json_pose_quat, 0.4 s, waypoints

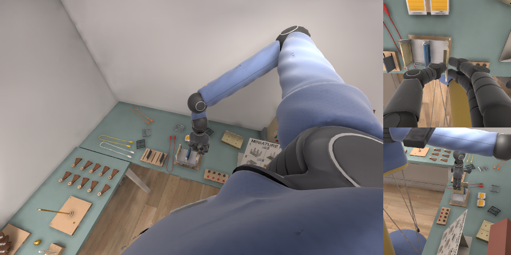R 455 -280 180, -3 -1 -100, -71 -70 3, 0, tips 0 -11 176, 15 10 178, -15 10 178. Base. Camera 122 -44 939, 53 -29 -79, -49 -87 0
{"arm": {"position": [0.455, -0.280, 0.180], "rotation": [0.010, 0.922, -0.387, -0.011], "gripper": 0.000, "thumb": [0.000, -0.011, 0.176], "index": [0.015, 0.010, 0.178], "middle": [-0.015, 0.010, 0.178]}, "base": [0.000, 0.000, 0.000]}

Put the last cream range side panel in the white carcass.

{"arm": {"position": [0.456, -0.279, 0.171], "thumb": [0.000, -0.001, 0.172], "index": [0.015, 0.002, 0.174], "middle": [-0.015, 0.001, 0.174]}}
